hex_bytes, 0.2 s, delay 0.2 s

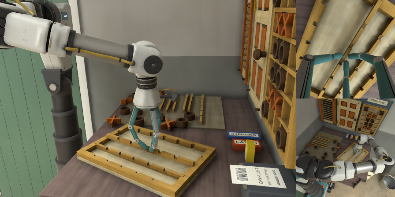R -12 410 733, 0 100 6, -59 5 -81, 14, tips 0 -16 199, 10 8 198, -10 8 198. Base. Camera 458, -1 32 95, 100 4 0

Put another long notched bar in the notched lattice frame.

7FC7F97F2800800800FA98008327FC7D87E580281D7F37FC800800800
